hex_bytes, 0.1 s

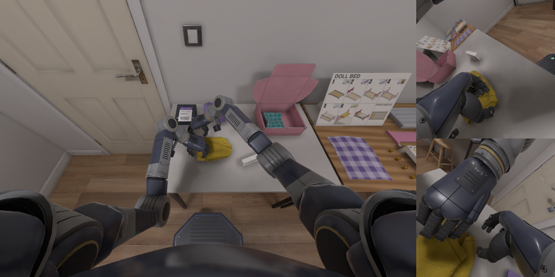R -49 632 447, 0 100 0, -100 0 1, 42, tips 14 18 124, 24 75 125, 6 75 125, -9 41 66, -21 39 59. L -51 649 334, 0 100 0, -100 0 7, 36, tips 15 -22 124, 21 -73 125, 4 -74 125, -13 -74 121, -27 -77 110. Base. Head 0 56. Camera 1487, 0 83 56, 100 0 0

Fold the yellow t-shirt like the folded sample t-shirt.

8008008008008008008EA800800800800800800800800800800800800800800800801803821800801808A2B80082D8008007F1800800800800800800800800800800800800800800800
